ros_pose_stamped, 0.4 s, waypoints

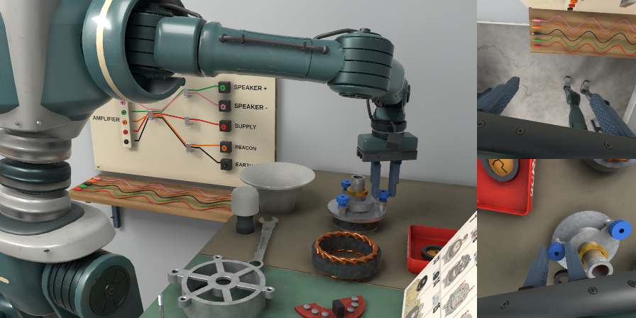R 454 -491 85, 0 0 -100, -58 82 0, 25. L 443 372 251, 0 0 -100, 0 -100 0, 110. Base. Camera -543 -737 481, 81 49 -31, 51 -86 -2
right_pose: {position: {x: 0.4545, y: -0.4914, z: 0.0845}, orientation: {x: -0.303, y: 0.953, z: -0.002, w: 0.000}}
right_gripper: {position: 0.0250}
left_pose: {position: {x: 0.4426, y: 0.3716, z: 0.2509}, orientation: {x: -1.000, y: 0.000, z: 0.000, w: 0.000}}
left_gripper: {position: 0.1100}
base: {forward: 0.0000, left: 0.0000, turn_left: 0.000}

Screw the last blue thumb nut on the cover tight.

right_pose: {position: {x: 0.4544, y: -0.4910, z: 0.0844}, orientation: {x: -0.716, y: 0.698, z: -0.001, w: 0.001}}
right_gripper: {position: 0.0400}
left_pose: {position: {x: 0.4424, y: 0.3718, z: 0.2509}, orientation: {x: -1.000, y: 0.000, z: 0.000, w: 0.000}}
base: {forward: 0.0005, left: 0.0002, turn_left: 0.000}
